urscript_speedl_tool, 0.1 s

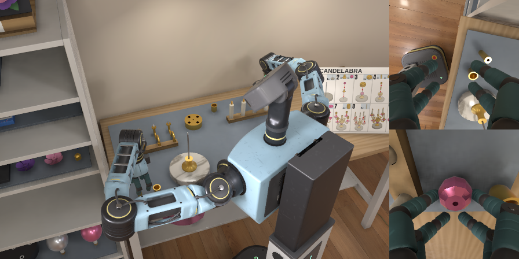R 358 1245 1580, 19 98 6, -30 0 95, 40, tips 19 -27 131, 19 30 131, -19 14 129, -19 -14 129. L -223 1105 914, 1 100 0, -47 1 88, 44, tips 18 30 131, 19 -30 131, -19 -30 131, -19 30 131. Base. Camera 1285, -2 68 73, 100 3 0

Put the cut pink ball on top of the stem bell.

speedl(in_tool([-0.002, 0.001, -0.050, 0.00, 0.00, 0.00]), a=5) # right
rq_move(199) # right
set_thumb([0.000, 0.000, 0.000]) # right
set_index([0.000, 0.000, 0.000]) # right
set_middle([0.000, 0.000, 0.000]) # right
set_ring([0.000, 0.000, 0.000]) # right
speedl(in_tool([0.000, 0.000, 0.000, 0.00, 0.00, 0.00]), a=5) # left
rq_move(154) # left
set_thumb([0.000, 0.000, 0.000]) # left
set_index([0.000, 0.000, 0.000]) # left
set_middle([0.000, 0.000, 0.000]) # left
set_ring([0.000, 0.000, 0.000]) # left
set_base([0.000, 0.000, 0.00])
